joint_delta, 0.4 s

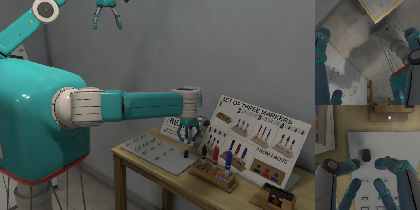R joints 73 49 -79 63 92 -77 -101, 570 -329 106, -1 0 -100, -62 78 1, 32, tips 0 -23 123, 23 0 123, 0 22 123, -23 0 123. L joints 139 13 -137 18 -11 116 -61, 477 51 578, 0 0 -100, 0 -100 0, 126, tips 0 73 123, 73 0 123, 0 -73 123, -73 0 123. Torso joints 493. Base. Camera -488 -851 751, 77 51 -38, 56 -83 3

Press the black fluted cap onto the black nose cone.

R480472497473482526495501t500500500i500500500m500501500r500500500 L500500500501500500500500 B500500500
